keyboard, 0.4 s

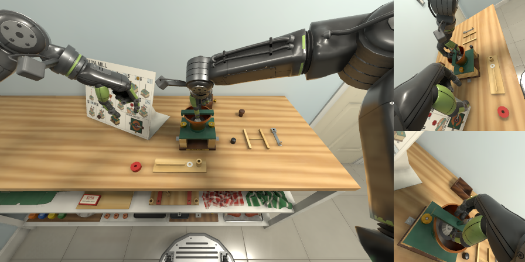R 2 333 432, 4 100 3, 2 -3 100, 33, tips 14 23 125, 24 71 126, 6 71 125, -10 40 66, -22 40 58. L -210 253 327, 1 100 0, -90 0 -43, 22, tips 15 -21 125, 15 -73 126, 7 -43 74, -10 -40 66, -21 -39 59. Base. Head 0 46. Camera 497, 0 72 70, 100 0 0

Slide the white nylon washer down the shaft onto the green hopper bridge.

R> d1 r30 little 1 -1 1
